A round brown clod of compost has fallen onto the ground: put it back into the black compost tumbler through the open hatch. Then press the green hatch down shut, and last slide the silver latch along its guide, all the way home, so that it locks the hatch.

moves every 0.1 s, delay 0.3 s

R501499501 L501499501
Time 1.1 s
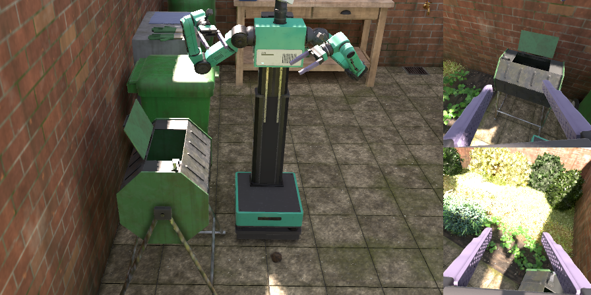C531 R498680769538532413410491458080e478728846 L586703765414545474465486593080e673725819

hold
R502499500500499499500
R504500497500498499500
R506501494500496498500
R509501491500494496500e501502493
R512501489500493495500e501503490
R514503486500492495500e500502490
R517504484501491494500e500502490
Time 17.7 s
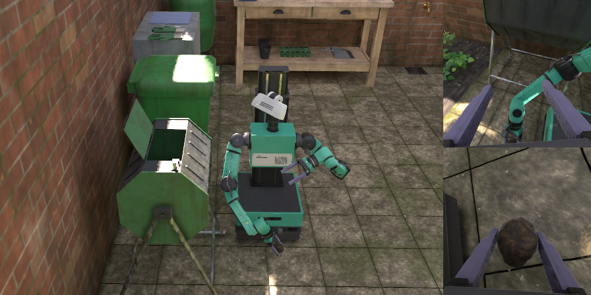C531 R589982766550586508471525408060e514891802 L587855766414545475465485593080e673878819

hold
hold
hold
R500500500
R500500499
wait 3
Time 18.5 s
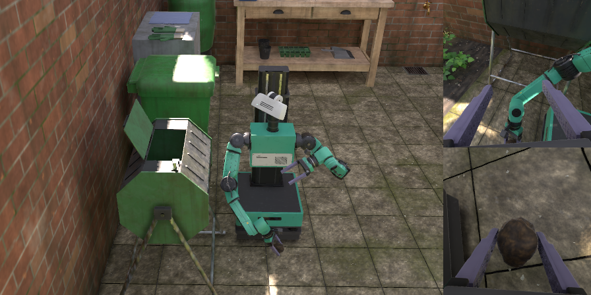C531 R589982765550586509471526408060e515891801 L587855766414545475465485593080e673878819

hold
R500496500e501498501 L499497501e500497500
R500492500e501494501 L499493501e500493500
R500489500e501489500 L500489501e500489500
R500486500e501486500 L500486500e500486500
R500482500e501483500 L500482500e500483500
R500479501e500480500 L499479501e500480500
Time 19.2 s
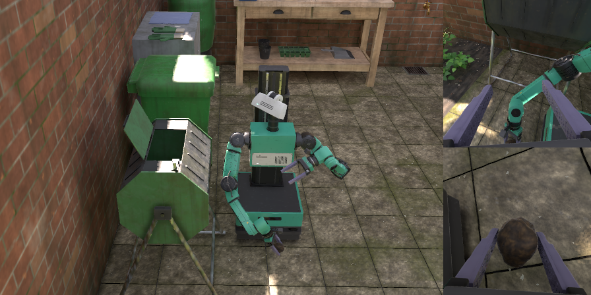C531 R589980765550586509471526408060e515890801 L587854766414545475465485593080e673876819

R500476500e498478500 L499476501e500478499
R500473500e497477499 L499474501e500477496
R500475500e498478499 L500475501e500478498
R499477501e499479500 L500477500e500479499
R500479501e500479500 L500479500e500479500
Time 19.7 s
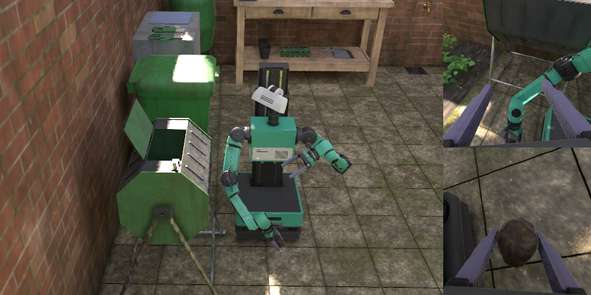C531 R589970765550586509471526408060e515880801 L587843766414545474465486593080e673866818

R500479500e501480500 L499479501e500480501
R500479500e501480500 L499479501e500480500
R499478501e499479500 L500478501e500479500
R500479500e500479500 L500479501e500480501
R500479500e500480500 L500479501e500480500
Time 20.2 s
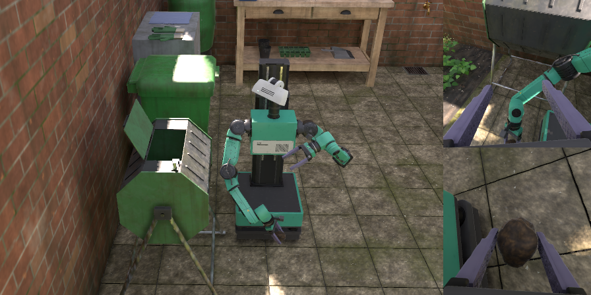C531 R589958765550586509471526408060e514868801 L587831766414545475465485593080e674855818

R500479501e500480500 L499480500e500480499
R499479500e500480500 L499480500e500480500
R500480500e501480501 L500480501e499481501
R500480501e501480501 L500480501e499481501
R500478501e500479500 L499478501e500479500
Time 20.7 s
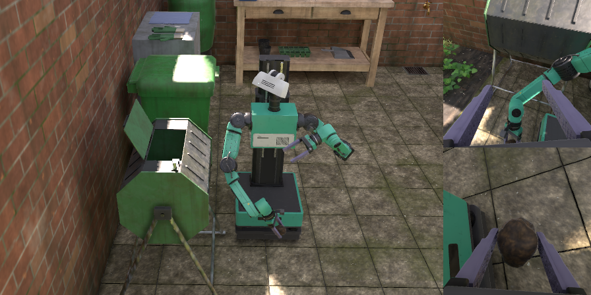C531 R589947765550586509471526408060e514857801 L587820765414545475465485593080e674843818

R500478500e500479500 L499478501e500479500
R500479500e501479500 L500479501e500480500
R500478500e500479500 L500478501e500479499
R500478500e499479500 L499478501e500479499
R499479500e500480500 L499479501e500480500
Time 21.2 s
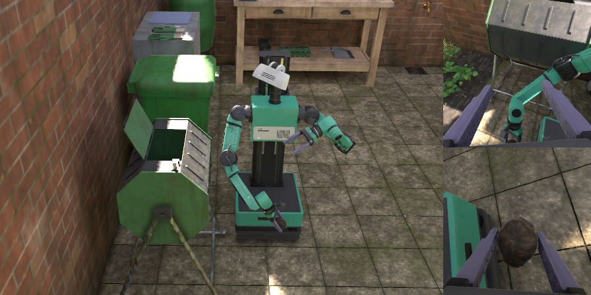C531 R589936765550586509471526408060e514846801 L587809765414545474465485593080e674832818

R500480501e501480500 L500480501e500481501
R500480501e501480500 L500481501e500481501
R500478500e500480500 L499479501e500480500
R499479500e500480500 L499479500e500480500
R499479501e500480500 L500479500e500480500
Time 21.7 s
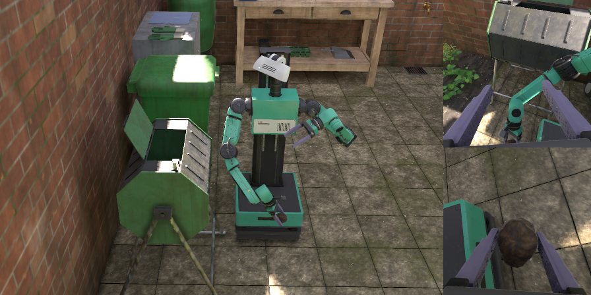C531 R589925765550586509471526408060e514835801 L587798766414545474465485593080e674821818

R500479501e500480500 L500479501e500480500
R500479500e500480500 L499479501e500480500
R500479500e501480500 L499479501e500480500
R500479500e501480500 L500480501e499481501
R500479501e501480500 L500480501e499481501
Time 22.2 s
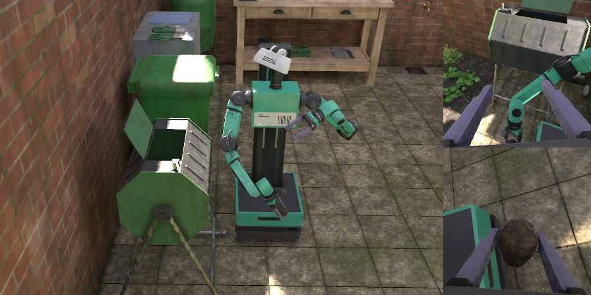C531 R589914765550586509471526408060e514824801 L587787765414545475465485593080e674810818

R500478501e500479500 L499479501e500479500
R499478500e500479500 L499478501e500479500
R499478500e500479500 L499478501e500479500
R500479501e501479500 L499479501e500480500
R500481501e502480500 L500481501e499481501
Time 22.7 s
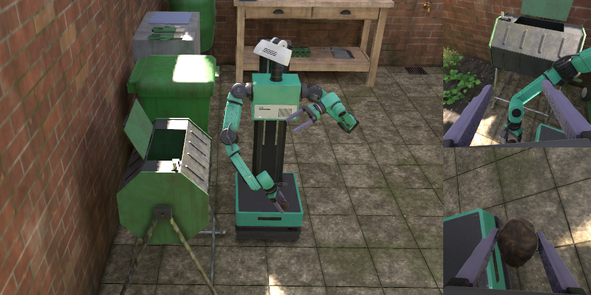C531 R589903765550586509471526408060e514813801 L587776765414545475465485593080e674799818

R500483500e504481501 L500484501e499483503
R500487500e504485501 L499487501e499486504
R500490501e502490501 L499490501e500490502
R500494501e500495500 L500494501e500495500
hold
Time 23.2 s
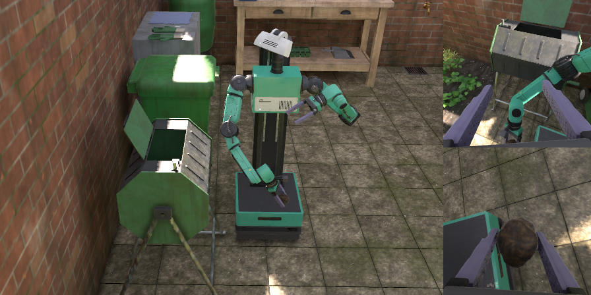C531 R589893765550586509471526408060e514802801 L587766765414545475465485593080e673789818

hold
hold
R489488498499501503500
R478477495499501507500
R470468493499501510500
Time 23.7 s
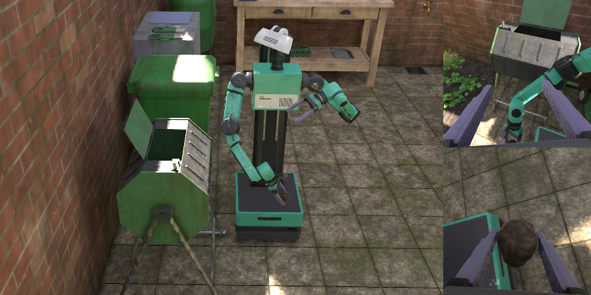C531 R589890765550586509471526408060e515800801 L587764765414545475465485593080e673786819

R465463493499502512500
R461460493498503514500
R460459494497504515500
R459458495496505516500
R459459496495506517500
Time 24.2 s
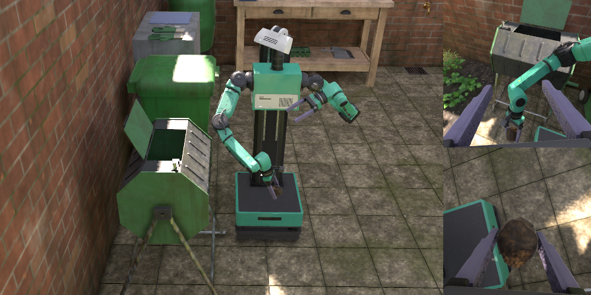C531 R576876762536593504464518408060e502791797 L587763765414545475465485593080e673786819

R459459497494507517500
R458458498494508516500
R458458499494509515500
R458458500494509515500
R458458501494510514500
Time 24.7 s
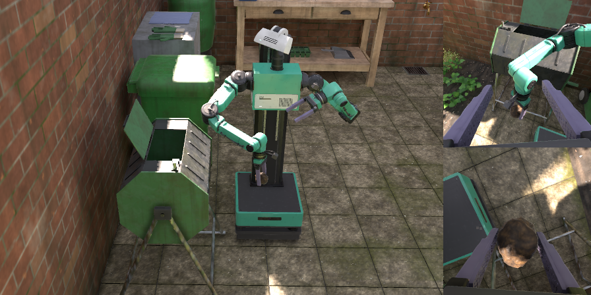C531 R554855759508599492452496412060e489776795 L587763765414545475465485593080e673786819

R459458502495511512500
R458459503495511510500
R458459503495511508500
R458460504495512507500
R458460505495513506500
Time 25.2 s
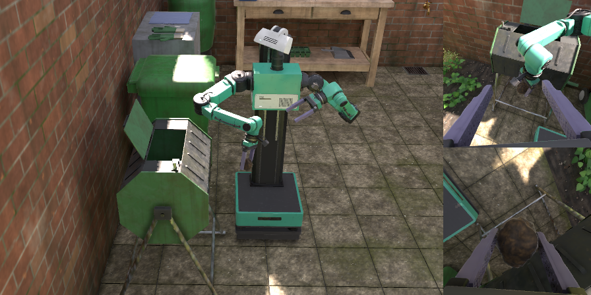C531 R532833759482597482441475424060e479764799 L587763765414545475465485593080e673786819

R458461505495513505500
R458461505496514503500
R457462505495515502500
R456464505495515501500
R455466506495516499500
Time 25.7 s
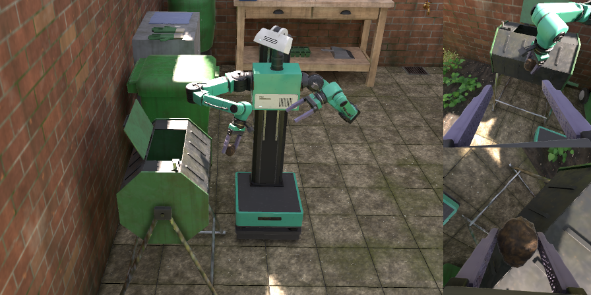C531 R510812761469592478429462441060e469755812 L587763765414545475465485593080e673786819

R455468506494517497500
R454471506493516496500
R453474506493515494500
R452479505493515492500
R451484504493514490500
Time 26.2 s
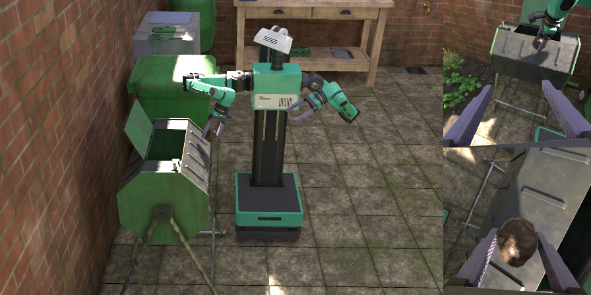C531 R486794763465591479414460469060e464748831 L587763765414545475465485593080e673786819

R450491503492512489500e503501526
R450497503492511490500e503505521
R454501503493511491500
R460503502494509492500
R469504501495507493500
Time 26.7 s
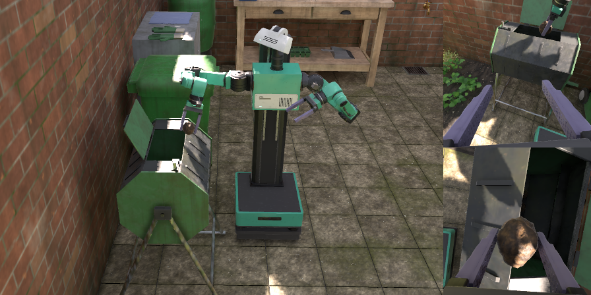C531 R459786765476594474403474497060e464747848 L587763765414545475465485593080e673786819

R477503501497505495500
R488501501498503498500
R497499501
hold
hold
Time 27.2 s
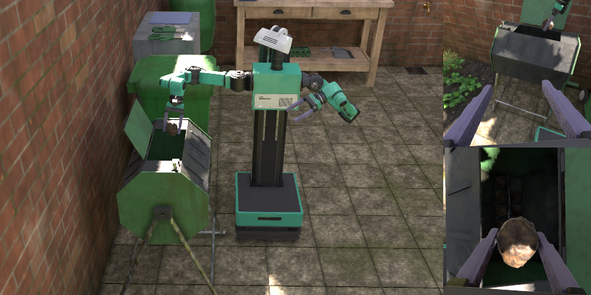C531 R441788765485594469401488512060e465748852 L586763765414545475465485593080e673786819

hold
hold
hold
R502498501
hold
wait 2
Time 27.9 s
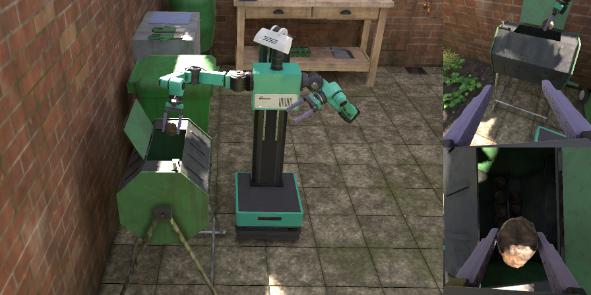C531 R441788765485594469402488513060e465748853 L586763765414545475465486593080e673786819

R496513499499501499500
R492528497498502497500
R490540496501503495500
R490547495505503493500 L500499501
R492551495509503494500
R494552497512503497500
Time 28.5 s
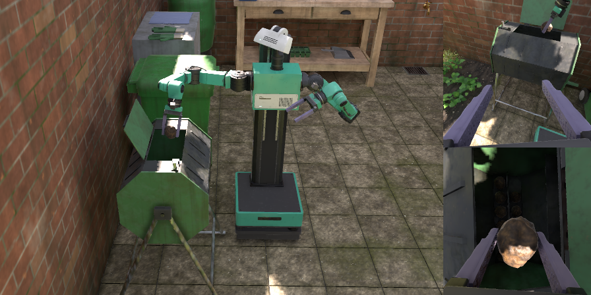C531 R439794765486594468401490514060e465748853 L587763765414545475465485593080e673786819

R495552499513503500500
R495552500512502503500
R495552500510501505500
R495551500510500505500
R495550500509500505500
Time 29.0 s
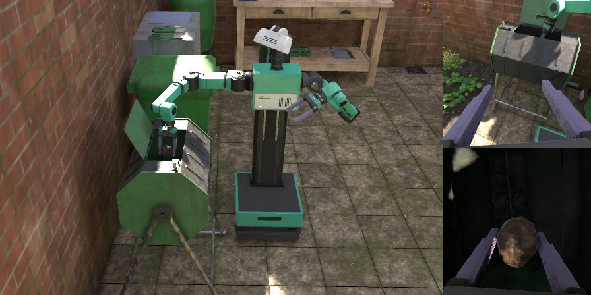C531 R435821762493599486402496519060e463750838 L586763765414545474465486592080e673786819

R495549500508500506500
R495544500507500507500
R496539500506499506500
R497531500505499505500
R498524500504500504520
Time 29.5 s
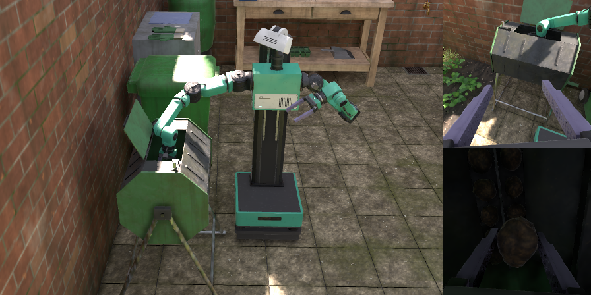C531 R431850762485599504403484518060e467759819 L586763765414545474465486592080e673786819

R499513500
hold
hold
hold
R501499501
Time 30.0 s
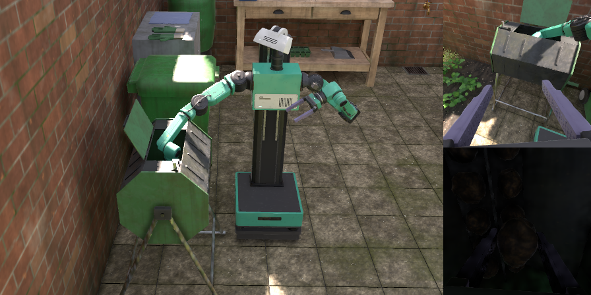C531 R430865762477597513404475516069e475770807 L586763765414545474465485592080e673786819

hold
hold
R501496501
R502484501498499497500
R504470500496499494500
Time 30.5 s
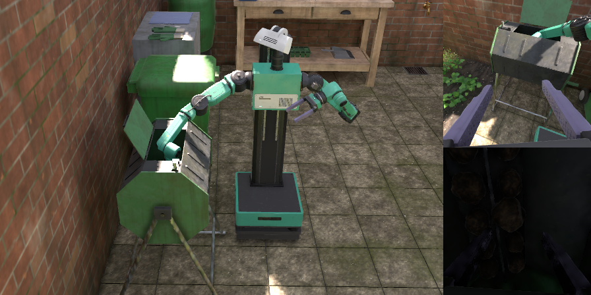C531 R430865762477597512404475516080e475770808 L586763765414545475465485593080e673786819

R506457500493499491500
R508449500492500491500
R509446501491500492500
R509445501490500493500
R509444501490501496500
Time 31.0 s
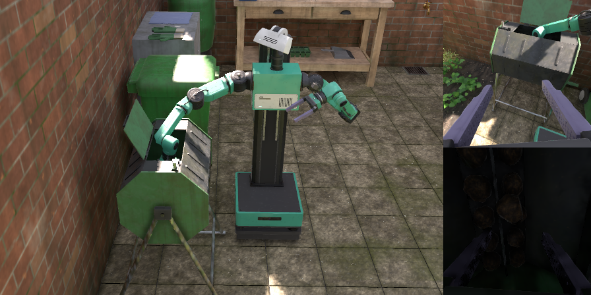C531 R431854761484599506403483515080e469762815 L586763765414545475465485593080e673786819

R509444500490501498500
R507444499490501501500
R505444498490502503500e500495527 Le500501500
R501444496491501505500
R498444494492500506500
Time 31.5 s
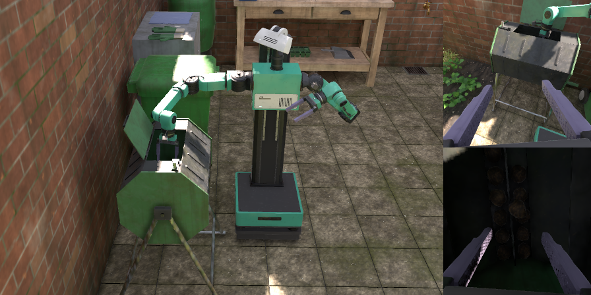C531 R435825762493599488402495518080e463750835 L586763765414545475465485593080e673786819

R493446492495500508500
R489447489497499509500
R484448487498497510500
R480449486500496511500
R476451485501496512500
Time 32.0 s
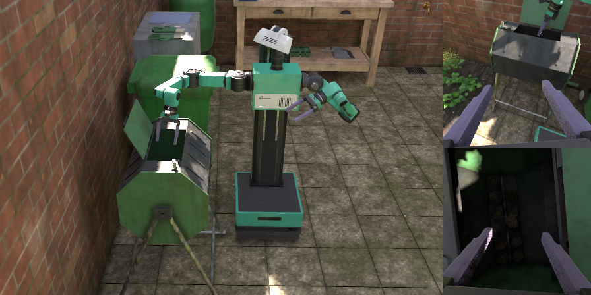C531 R435796759483595473403488520080e464748844 L586763766414545475465486593080e673786819

R474453484502496512500
R471456484502495513500
R469460483502493514500
R466470484501493514500
R465481485500493513500
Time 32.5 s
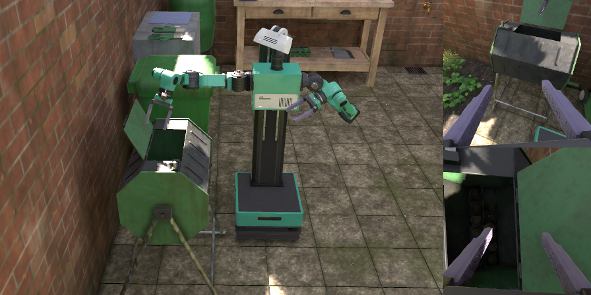C531 R423769751467590471406470513080e464746830 L586763765414545474465486593080e673786819

R468496486499495510500
R472507488499497507500
R476514490
R483515491500499503493
R504507490
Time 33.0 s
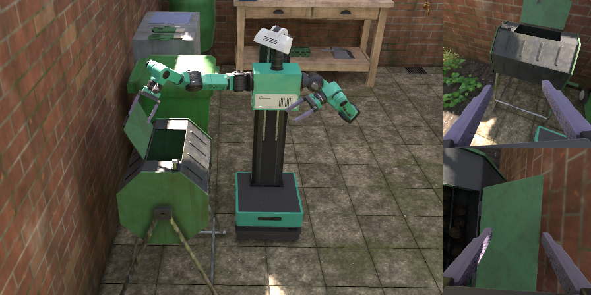C531 R406757742453582468413451502080e468740816 L586763765414545474465486592080e673786819

R526498489499500501484
R541493486499500499500
R548494479500499498487e501499495
R551495473500499497500e505496491
R551499474
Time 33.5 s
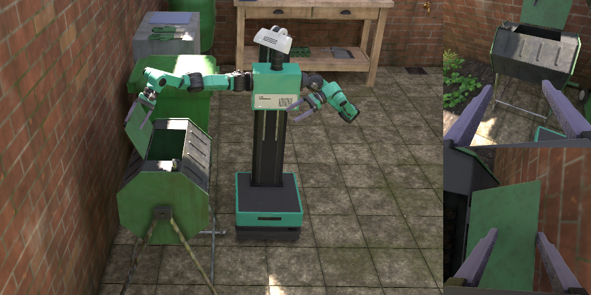C531 R403761737450580466415448501059e469741813 L586763766414545475465486593080e673786819

R550510484499500498500
R548521494
R541531499499499498500
R536537500
R529538500500500498500
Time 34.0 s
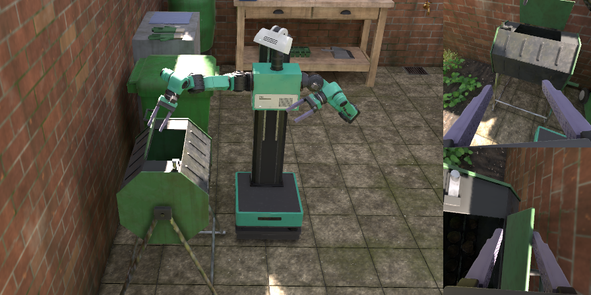C531 R430761725453581465413450501046e470742811 L587763765414545475465485592080e673786819

R523536501500500498500
R517533501
R515529501500500498500
R518519501
R522507501499500499500
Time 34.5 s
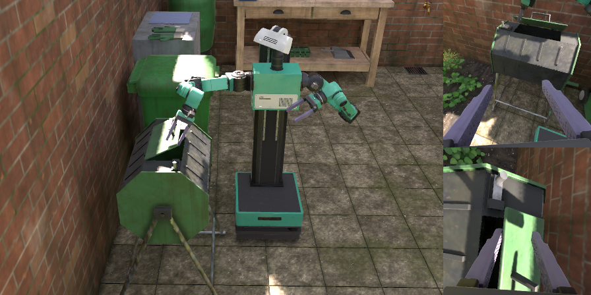C531 R448780724455582464412452501047e467748816 L586763765414545475465485593080e673786819

R518491501497501495500
R508481501495503491500
R493484501493505487500
R481494501491506485500
R474503502490506485500
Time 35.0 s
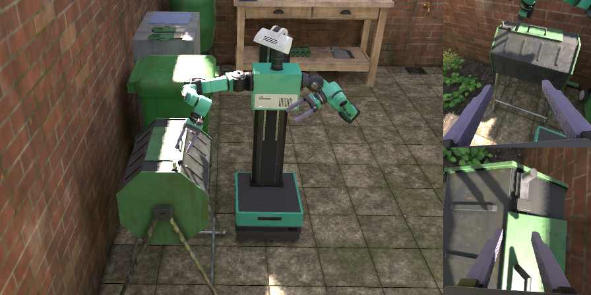C531 R457787724458583463410456503046e467750816 L586763765414545475465485593080e673786819

R472508503491506485500
R475511502492505486500
R479513501492505488500
R486515501494504491500
R492517501495503494500
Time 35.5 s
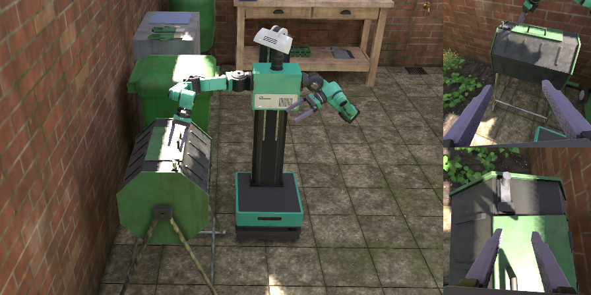C531 R448785725476586454403482517046e465749823 L586763765414545475465485593080e673786819

R497516501497502497500
R500513501
R501508501
hold
hold
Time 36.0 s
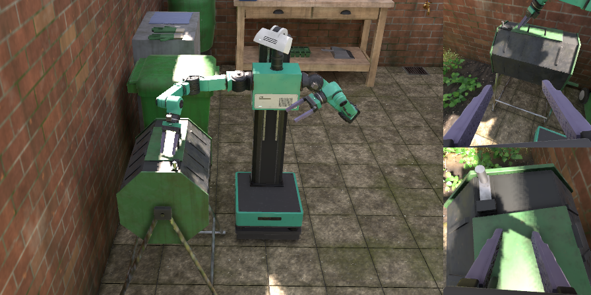C531 R441794725486584447403500525046e464750827 L586763765414545475465485593080e673786819

hold
R501495498
R502482493
R508474482
R515476474
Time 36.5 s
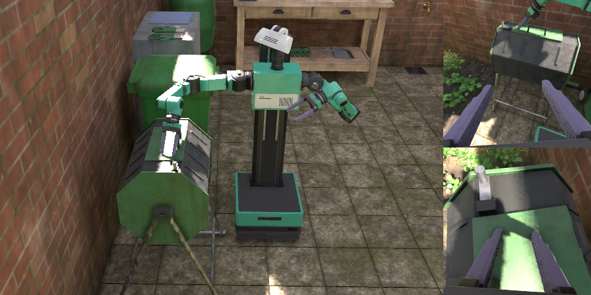C531 R441794725486583445403500525046e464750827 L587763766414545474465486593080e673786819

R520485467
R520493465
R516498469
R512501474499500500494
R507505479
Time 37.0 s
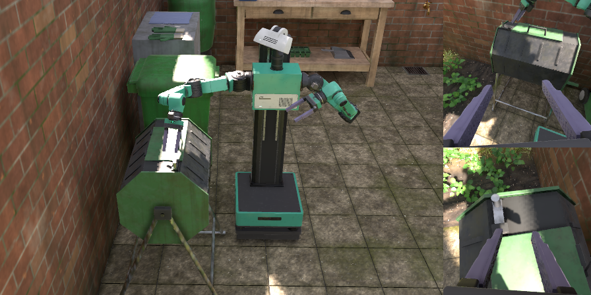C531 R446785714486584447403500525046e468751814 L586763765414545474465486593080e673786819

R503509482500500501490
R502511484500500501500
R501510487
R500505493
hold
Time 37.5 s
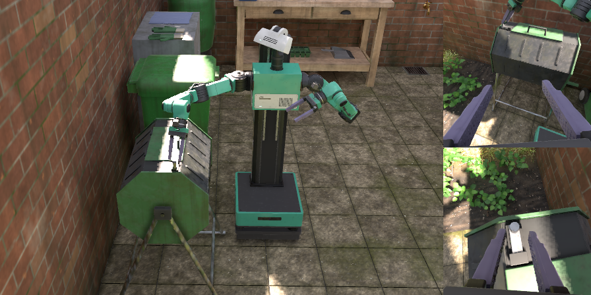C531 R451788700486584447403500525036e476751800 L586763765414545474465486593080e673786819

hold
R500499502500500500464
hold
hold
hold
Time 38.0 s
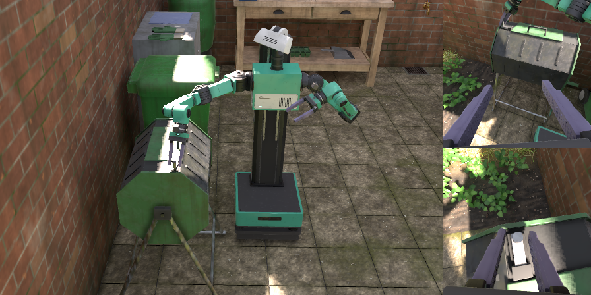C531 R451790696486584447403500525036e479751796 L586763765414545474465486593080e673786819

hold
hold
hold
hold
hold
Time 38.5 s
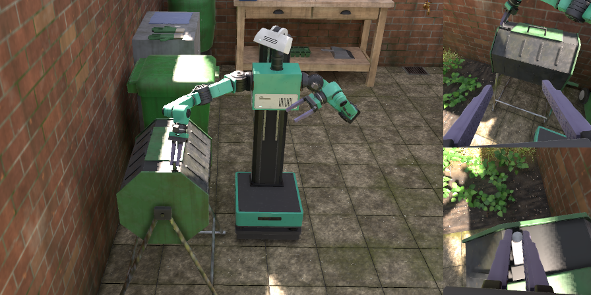C531 R451791696486584447403500525015e479751796 L586763765414545475465485593080e673786819

hold
hold
hold
R500498506
R501498511
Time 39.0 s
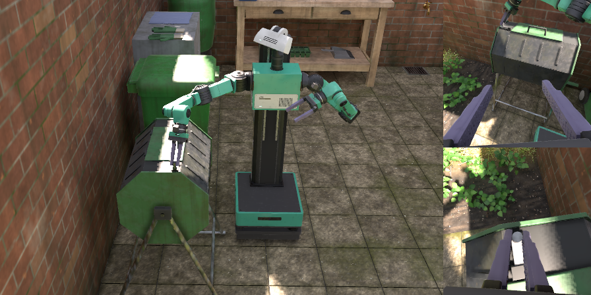C531 R451791696486584447403500525015e479751796 L586763765414545475465485593080e673786819

R501498517
R501498520
R501498519500500500500
R501498517
R501498514
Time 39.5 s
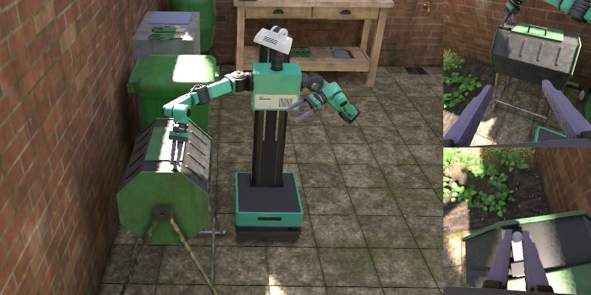C531 R451791698486584447403499525015e476752800 L586763765414545475465485592080e673786819

R501498512
R501498511
hold
Re499496500
hold
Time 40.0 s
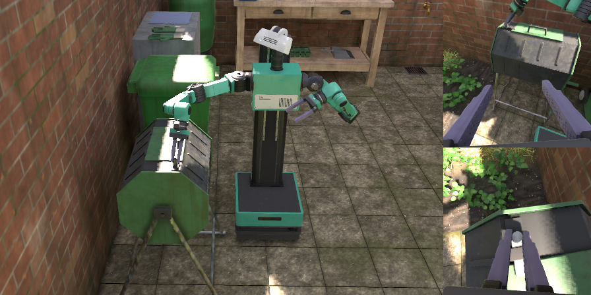C531 R451791703486583446403500524015e472753807 L586764765414545475465485592080e673786819

hold
hold
R501498507501500500527
R502496504500500500531
R503487508
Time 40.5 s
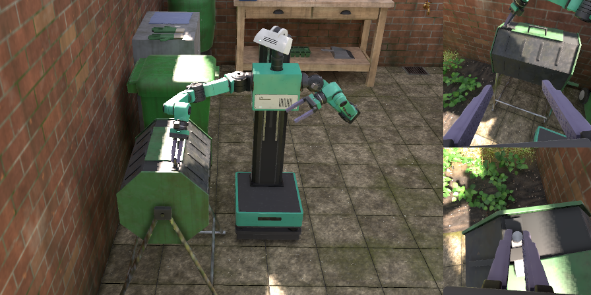C531 R451791703486582445403500524015e471752808 L586764765414545475465485592080e673786819

R505474513500500500527
R510468516
R517465517501500500504
R526467518
R532471519500500500503
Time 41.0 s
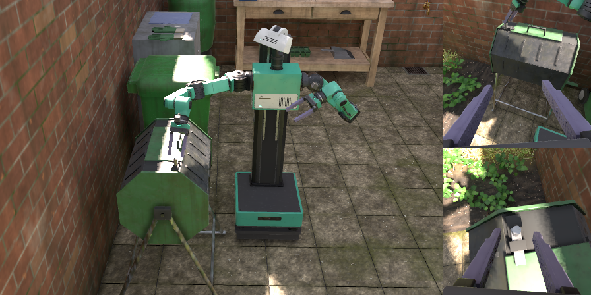C531 R453783707486582445403500524051e470750809 L586763766414545475465486593080e673786819

R532476519
R529480516
R524484512
R519488509
R512493506
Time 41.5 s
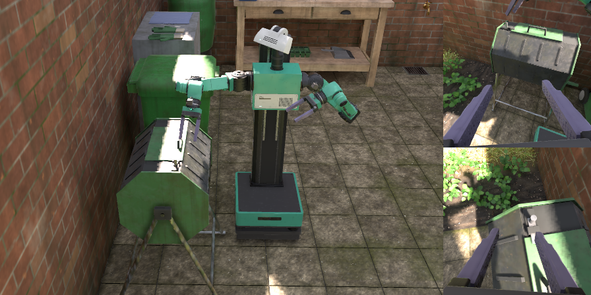C531 R467768716485582444403499524058e468747815 L587763765414545475465485593080e673786819

R505497503501499500503
hold
R500499500500500500500
hold
hold
